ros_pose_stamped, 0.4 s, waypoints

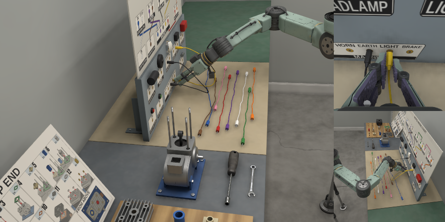R 864 23 58, 77 2 -63, 2 -100 0, 12. Base. Camera 513 1501 812, 24 -82 -52, -97 -23 -8
pose: {position: {x: 0.8642, y: 0.0233, z: 0.0581}, orientation: {x: -0.904, y: -0.008, z: -0.427, w: 0.005}}
gripper: {position: 0.0116}
base: {forward: 0.0000, left: 0.0000, turn_left: 0.000}

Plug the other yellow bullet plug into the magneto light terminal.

pose: {position: {x: 0.8766, y: 0.0242, z: 0.0572}, orientation: {x: -0.903, y: -0.008, z: -0.430, w: 0.006}}
gripper: {position: 0.0000}
base: {forward: -0.0003, left: -0.0002, turn_left: 0.000}
